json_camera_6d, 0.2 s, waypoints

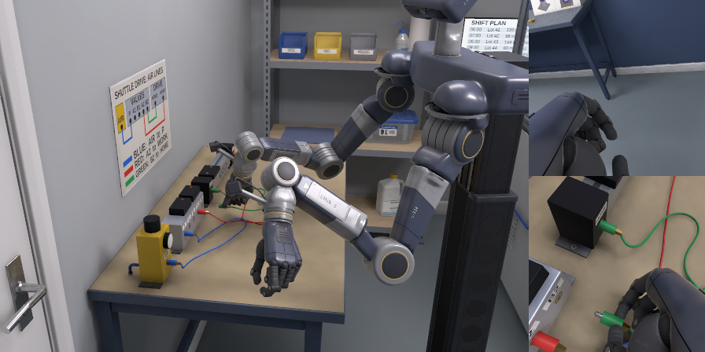R -120 104 1557, -38 92 5, 13 0 99, 0, tips 18 36 106, 18 58 108, 7 45 63, -10 43 56, -22 42 51. L -10 226 1004, -33 91 24, -35 -36 87, 10, tips 17 -30 106, 18 -65 108, 7 -44 74, -10 -40 66, -21 -39 59. Base. Camera 725, 0 -92 -38
{"right": {"position": [-0.120, 0.104, 1.557], "rotation": [-0.915, -0.386, 0.120, 0.132, -0.004, 0.991], "gripper": 0.000, "thumb": [0.018, 0.036, 0.106], "index": [0.018, 0.058, 0.108], "middle": [0.007, 0.045, 0.063], "ring": [-0.010, 0.043, 0.056], "little": [-0.022, 0.042, 0.051]}, "left": {"position": [-0.010, 0.226, 1.004], "rotation": [-0.875, -0.203, -0.440, -0.353, -0.356, 0.865], "gripper": 0.010, "thumb": [0.017, -0.030, 0.106], "index": [0.018, -0.065, 0.108], "middle": [0.007, -0.044, 0.074], "ring": [-0.010, -0.040, 0.066], "little": [-0.021, -0.039, 0.059]}, "base": [0.000, 0.000, 0.000]}

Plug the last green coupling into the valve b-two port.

{"right": {"position": [-0.137, 0.102, 1.560], "rotation": [-0.917, -0.378, 0.124, 0.136, -0.004, 0.991], "gripper": 0.000, "thumb": [0.021, 0.061, 0.089], "index": [0.024, 0.033, 0.087], "middle": [0.007, 0.045, 0.063], "ring": [-0.010, 0.044, 0.056], "little": [-0.022, 0.042, 0.051]}, "left": {"position": [-0.010, 0.226, 1.004], "rotation": [-0.875, -0.203, -0.440, -0.353, -0.357, 0.865], "gripper": 0.009, "thumb": [0.017, -0.029, 0.106], "index": [0.018, -0.064, 0.108], "middle": [0.007, -0.044, 0.075], "ring": [-0.010, -0.041, 0.066], "little": [-0.021, -0.039, 0.059]}, "base": [0.000, 0.000, 0.000]}
